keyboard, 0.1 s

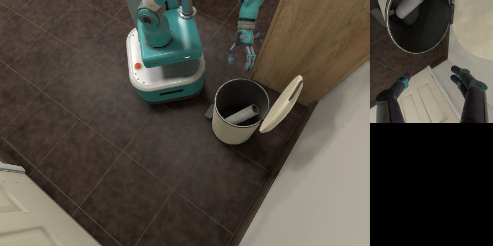R 151 701 484, -13 72 -68, 61 -48 -63, 72, tips 0 -44 122, 10 42 123, -10 42 123. Camera 1230, -8 94 34, 100 8 0

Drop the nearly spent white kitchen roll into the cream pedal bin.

> r2 w1
